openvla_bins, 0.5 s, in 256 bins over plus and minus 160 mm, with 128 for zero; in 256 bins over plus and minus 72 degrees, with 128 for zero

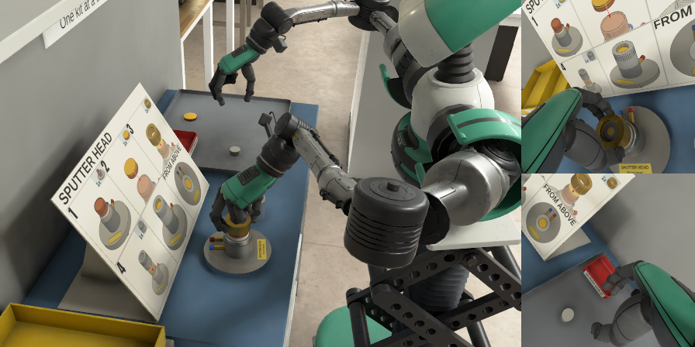R -67 -189 1348, -4 81 58, -97 11 -21, 50, tips 15 14 124, 23 79 125, 6 79 125, -10 40 66, -22 39 60. L -44 94 1068, -3 81 59, 93 -19 32, 44, tips 16 -17 124, 25 -76 125, 7 -76 125, -10 -43 56, -22 -42 51. Base. Camera 1643, 3 -81 -58

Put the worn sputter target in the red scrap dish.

128 128 128 128 128 128 134 128 128 128 128 128 128 128 128 128 128 128 128 128 128 128 129 126 127 131 51 73 76 128 128 128 128 128 128 128 128 128 128 128 128 128 128 128 128 128 128
